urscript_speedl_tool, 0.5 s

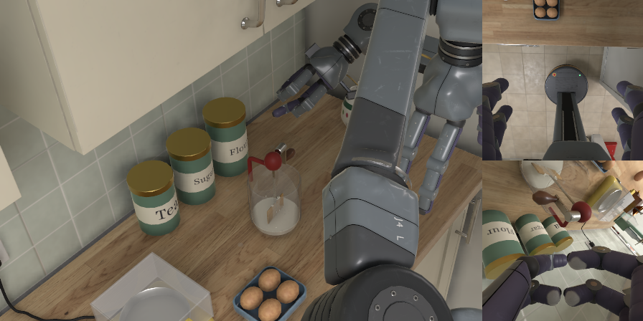R 25 838 1104, -77 56 -31, -1 -49 -87, 0, tips 1 -1 175, 22 15 134, -22 11 131, -22 -12 133. L 245 621 678, 0 100 0, 66 0 75, 151, tips 22 88 176, 22 -88 176, -22 -88 176, -22 88 176. Camera 1093, -5 66 75, 100 7 0

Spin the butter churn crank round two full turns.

speedl(in_tool([0.048, -0.060, 0.068, 0.00, 0.00, 0.00]), a=5) # right
rq_move(255) # right
set_thumb([0.001, 0.002, 0.001]) # right
set_index([0.000, -0.002, -0.002]) # right
set_middle([0.000, 0.000, -0.002]) # right
set_ring([0.000, 0.000, 0.000]) # right
speedl(in_tool([0.000, 0.000, 0.000, 0.00, 0.00, 0.00]), a=5) # left
rq_move(0) # left
set_thumb([0.000, 0.000, 0.000]) # left
set_index([0.000, 0.000, 0.000]) # left
set_middle([0.000, 0.000, 0.000]) # left
set_ring([0.000, 0.000, 0.000]) # left
